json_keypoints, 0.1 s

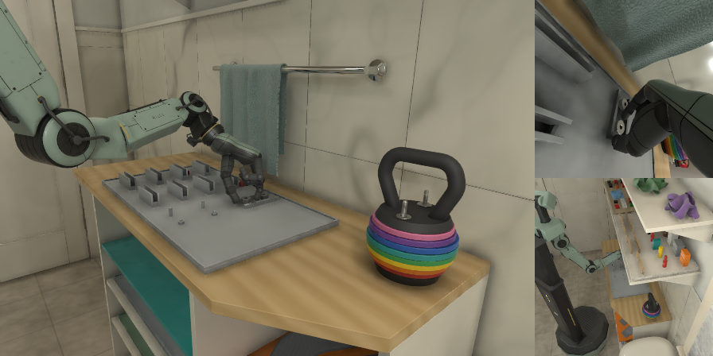R 540 -343 30, -39 -21 -90, 46 -89 0, 21, tips 19 28 148, 20 85 150, 7 52 90, -13 48 80. Base. Camera -331 -515 345, 95 13 -29, 14 -99 1
{"arm": {"points": [586.7, -318.0, 138.0, 530.2, -324.5, 30.3, 549.2, -360.7, 30.3], "thumb": [19.1, 28.4, 148.4], "index": [20.2, 84.9, 149.9], "middle": [7.5, 52.0, 89.9], "ring": [-13.5, 48.3, 80.0]}, "base": [0.0, 0.0, 0.000]}

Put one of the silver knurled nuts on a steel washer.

{"arm": {"points": [586.5, -318.0, 134.9, 531.3, -326.5, 27.2, 548.3, -358.8, 27.2], "thumb": [19.1, 31.4, 148.4], "index": [20.2, 81.6, 149.8], "middle": [7.4, 52.1, 90.1], "ring": [-13.5, 48.3, 80.3]}}
